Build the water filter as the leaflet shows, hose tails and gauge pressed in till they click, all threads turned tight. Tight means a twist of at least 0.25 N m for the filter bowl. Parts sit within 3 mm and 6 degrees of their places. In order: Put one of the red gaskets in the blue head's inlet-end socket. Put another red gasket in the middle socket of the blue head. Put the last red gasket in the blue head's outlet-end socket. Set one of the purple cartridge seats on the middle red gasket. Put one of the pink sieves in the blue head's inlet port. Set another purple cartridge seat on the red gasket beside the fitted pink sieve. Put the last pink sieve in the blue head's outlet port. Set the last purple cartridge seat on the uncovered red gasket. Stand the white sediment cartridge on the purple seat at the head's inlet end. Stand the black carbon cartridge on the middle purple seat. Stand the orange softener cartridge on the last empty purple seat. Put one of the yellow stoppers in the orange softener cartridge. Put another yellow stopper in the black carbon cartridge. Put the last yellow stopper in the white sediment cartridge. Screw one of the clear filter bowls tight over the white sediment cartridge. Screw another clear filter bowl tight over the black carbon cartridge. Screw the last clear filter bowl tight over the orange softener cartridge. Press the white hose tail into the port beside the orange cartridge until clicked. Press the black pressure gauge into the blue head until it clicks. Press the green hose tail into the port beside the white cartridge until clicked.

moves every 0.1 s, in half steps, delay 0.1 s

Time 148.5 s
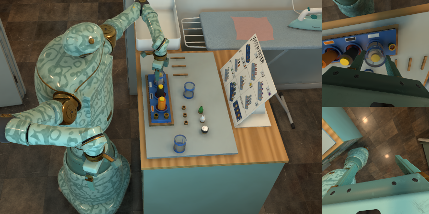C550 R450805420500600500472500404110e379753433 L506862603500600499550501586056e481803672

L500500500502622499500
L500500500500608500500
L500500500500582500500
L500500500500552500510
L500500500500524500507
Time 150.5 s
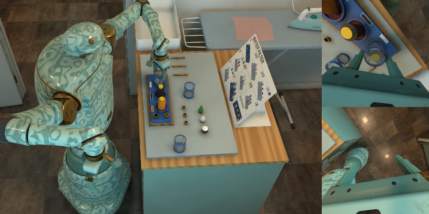C550 R450805420500600500472500404110e379753433 L506862603500600501425500566063e482803671

L500498500500378500500e502490499
L498500501500378500500
L500498500502378499500
L500498500502378499500
L500500500500378500500
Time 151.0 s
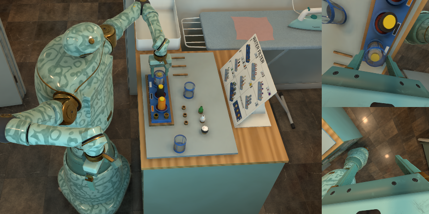C550 R451805420500600500472500404110e379753433 L506861603500600500407500462063e482801671

L498500501500376500500
L498498501500376500500
L500498500500392500500
L500500500500418500500
L500500500500448500500
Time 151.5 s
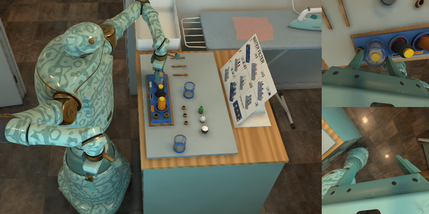C550 R451805420500600500472500404110e379753433 L506861603499600500487500401063e481801671

L500498500500478500500
hold
hold
hold
L498500501500500500488
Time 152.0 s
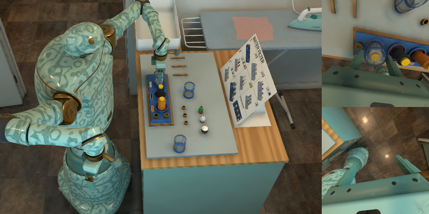C550 R451805420500600500472500404110e379753433 L506861603499600499502500400063e481801671

hold
hold
hold
L500500500500526500494
L498500501500570500500
L498500501500604500500e502496499
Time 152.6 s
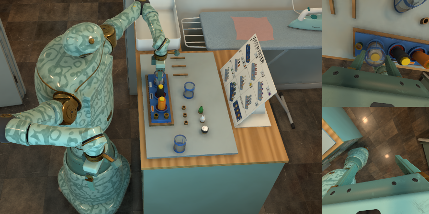C550 R451805420500600500472500404110e379753433 L506861603499600500489500401056e481801671

L498500501500614500500
L498500501500616500500
L498500501498618501500
L498500501498618501500
L498500501498616501500
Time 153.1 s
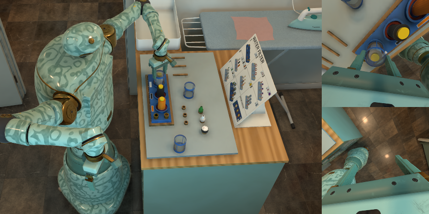C550 R451805420500600500472500404110e379753432 L506861603500600500408500460056e482801671

L498500501500616503500
L500500503500616503500
L500500503500618503500
L501500502500618503500
L501500502500616503500
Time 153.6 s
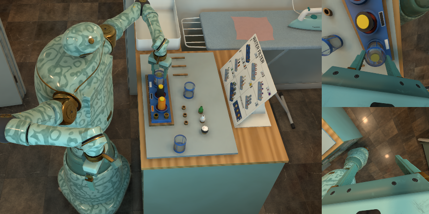C550 R450805420500600500472500404110e379753432 L506861603501600500421501561056e481803671

L501500502501616502500e503496498
L501502502501616502500
L501500502501616502500
L501500502501616502500
L501502502501618502500
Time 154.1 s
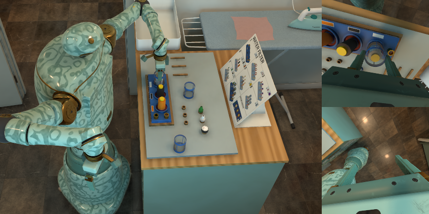C550 R450805420500600500472500404110e379753432 L506862603500600499515500599056e481803672

L500500500500608500500
L502500499500590500500
L502500499500570500500
L502500499500552500500
L502500499500534500500
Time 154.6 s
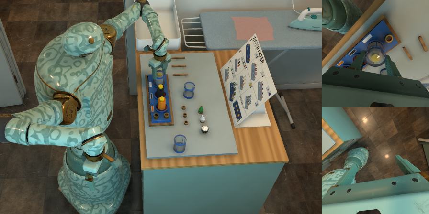C550 R450805420500600500472500404110e379753432 L506862604500600500582500557056e481804672

hold
hold
L500500500
hold
L500500500500504500510
L500500500500504500508
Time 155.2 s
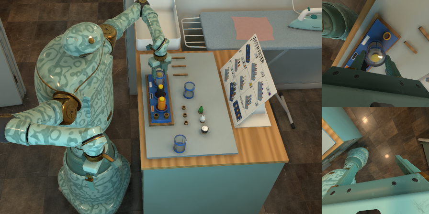C550 R450805420500600500472500404110e379753432 L506862603500600500588500548066e481804672

hold
L500500500
hold
hold
L500478500
L502456499500494500500
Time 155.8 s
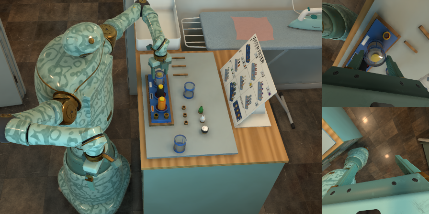C550 R451805420500600500472500404110e379753432 L506860603500600500588500547064e481804671

L508444497500474500500
L518446495500450500510
L535462490500432500500e526482482
L546484485502422499500
L550500484502418499500
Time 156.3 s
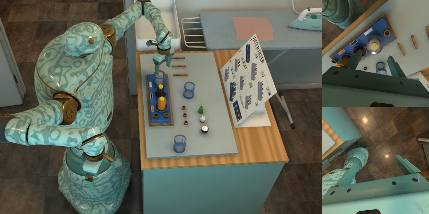C550 R450805420500600500472500404110e379753433 L513850601500600500557500582074e486800668

L547506487500416500500
L545508488500416500500
L542508487502416499500
L541508486502416499500
L542506487500416497500
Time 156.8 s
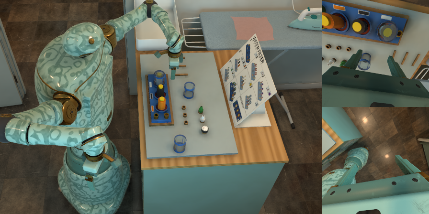C550 R451805420500600500472500404110e379753433 L525851597499600501484499599074e493799662

L542508487500416497500
L542508487499416498500
L542508487500418500500e523486474
L544508486500418500500
L548508485500418497500
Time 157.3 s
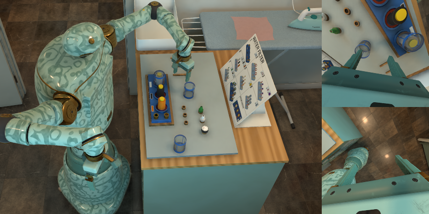C550 R451805420500600500472500404110e379753433 L537854594499600500420499560074e499797656

L550512487500418497500
L542524487499426498500
L530534491500440500500
L517532496502462499500
L504522499500482497500
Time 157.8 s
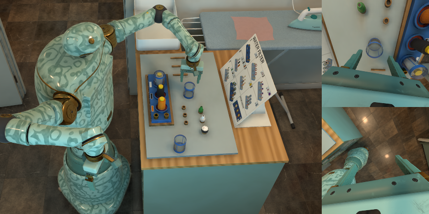C550 R451805420500600500472500404110e379753432 L546860591499600500400499505074e504798649

L500512500499496498500
L498506501
hold
hold
hold
hold
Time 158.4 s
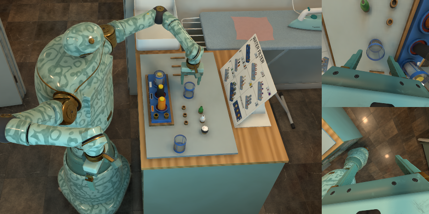C550 R451805420500600500472500404110e379753432 L546862591500600500400500503074e504798649

hold
L497516500
L497530500
L497536500
L498532501
L498522501
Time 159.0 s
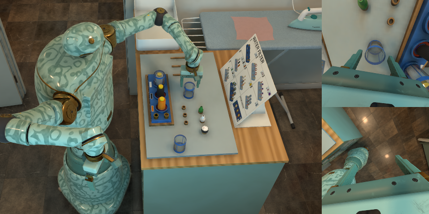C550 R451805420500600500472500404110e379753432 L546869591500600500400500503074e505802649

L500512500
L500504500
hold
hold
L500498500500500500479
hold
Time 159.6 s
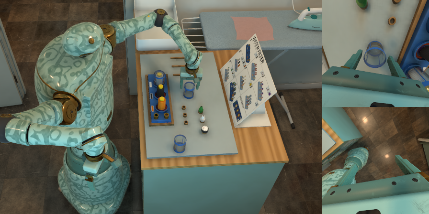C550 R451805420500600500472500404110e379753432 L546871591500600500400500503074e505802649

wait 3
L498498501500500500496
hold
hold
L500500500
L500496500500498500500
L497476500500488500500
L493454497500472500500
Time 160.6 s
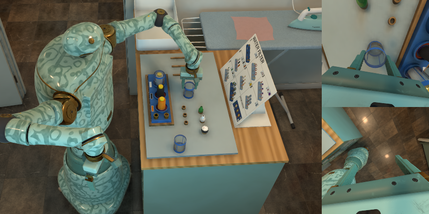C550 R451805420500600500472500404110e379753432 L546869591500600500400500500056e504802649

L478438496500446500500
L461432491502424499500
L450440489502414499500
L448452488500410500500e486454512
L449460487498412501500
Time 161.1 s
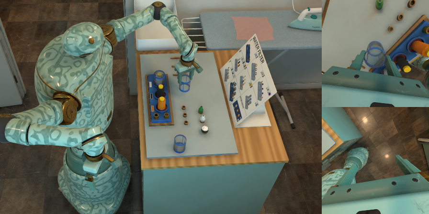C550 R450805420500600500472500404110e379753432 L536854589501600500421501439056e502791652

L449462487501410502500
L450464489501412502500
L450462489500412500500
L450462489500410500500
L449462487498410501500
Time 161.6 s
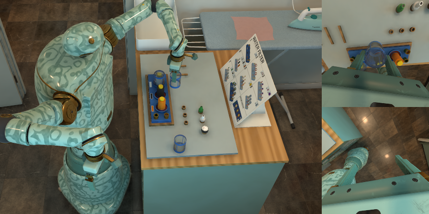C550 R451805420500600500472500404110e379753432 L523844586501600500490500400056e498781653

L446460486498410501500
L444462486501414502500
L448478488501426502500
L456502490500440500500
L471542494500454500500
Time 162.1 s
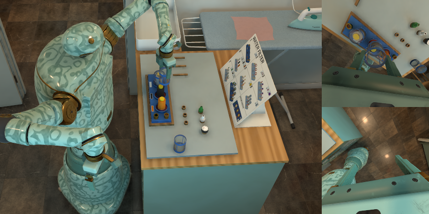C550 R450805420500600500472500404110e379753432 L510838583500600500558500418056e495772653

L485576496500466500500
L494584499498480501500
L498574501
L497552502
L498530501
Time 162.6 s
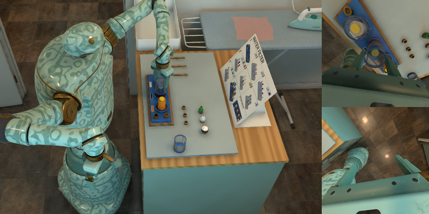C550 R451805420500600500472500404110e379753432 L508856582499600500570500429056e499778651

L500514500
L500506500
L500502500
hold
hold
hold
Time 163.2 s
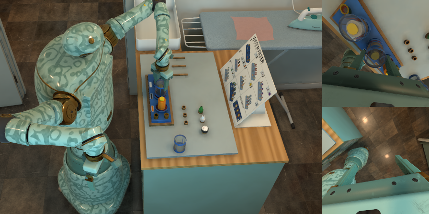C550 R451805420500600500472500404110e379753432 L508859582500600500570500429056e500781650

hold
L498502501
L497506500
L497510500
L499510498
L500510500
L498510501
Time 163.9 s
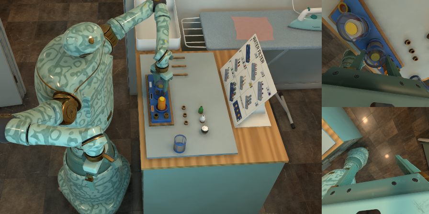C550 R450805420500600500472500404110e379753432 L508861582500600499570500429056e501782650

L500498500
hold
hold
hold
hold
hold
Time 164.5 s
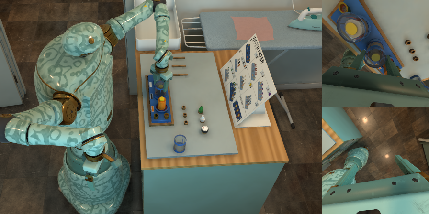C550 R450805420500600500472500404110e379753432 L508861582500600499570500429056e501782650

L500498500500550500500
L498498501500598500500
L500500503500620500500
L500500503500620500500
L500500503500622500500
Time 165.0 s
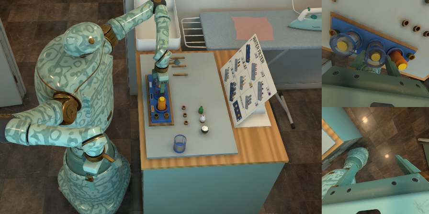C550 R450805420500600500472500404110e379753432 L508861582500600500499500400056e501786651

L500500503500622500500
L500500503500622500500
L501500504500622500500
L501500504500622500500
L501500504500620500500
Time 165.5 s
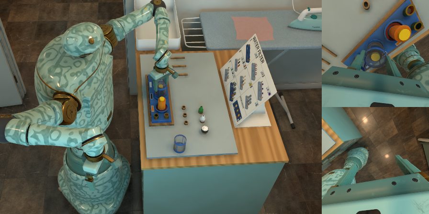C550 R450805420500600500472500404110e379753432 L508861582500600500410500456056e501791653

L501500504501622502500
L502500503501622502500
L502500503501622502500
L502500503500620500500
L502500503500620500500
